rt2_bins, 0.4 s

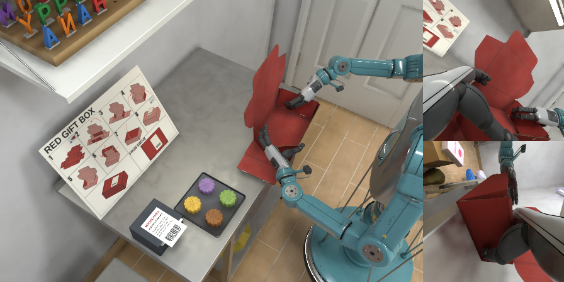R 508 -108 31, 63 18 -75, -7 98 18, 25, tips 15 27 124, 21 65 125, 4 68 125. L 443 95 82, 14 -99 -6, -98 -12 -16, 96, tips 16 22 118, 22 -116 118, 4 -116 119. Base. Camera 205 906 1116, 33 -50 -80, -83 -55 0

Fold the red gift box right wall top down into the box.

0 128 126 128 128 128 128 255 130 145 123 127 117 125 128 123 126 128 128 128 128 128 128 0 128 128 128 128 128 128 128 128 128 128 128 128
